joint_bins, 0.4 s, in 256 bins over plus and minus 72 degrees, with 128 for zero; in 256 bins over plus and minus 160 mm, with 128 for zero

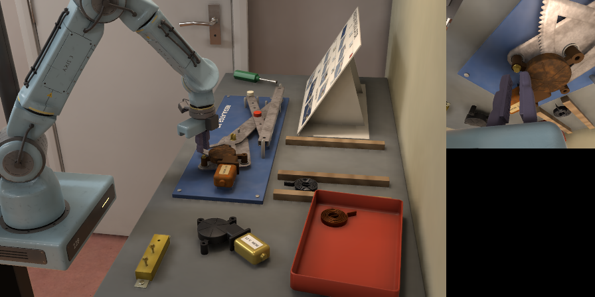R joints -25 29 13 114 -22 44 62, 436 255 73, 1 0 -100, 49 87 0, 12. Torso joints 572. Base. Camera 769 -1006 727, -19 87 -46, 98 20 -4

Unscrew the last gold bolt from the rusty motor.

128 129 128 128 128 127 129 44 128 128 128 128
